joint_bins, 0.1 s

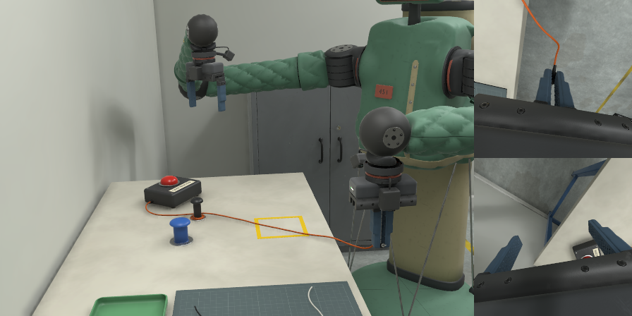R joints 77 58 -54 117 95 -115 57, 662 -329 197, 0 0 -100, 0 100 0, 110. L joints 87 50 -84 90 -92 93 -91, 860 336 42, -1 0 -100, -75 66 0, 7. Torso joints 494. Camera 1695 779 486, -69 -67 -29, -68 73 -4

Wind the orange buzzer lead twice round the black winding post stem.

128 128 128 128 128 128 128 255 128 123 128 121 127 128 110 1 128
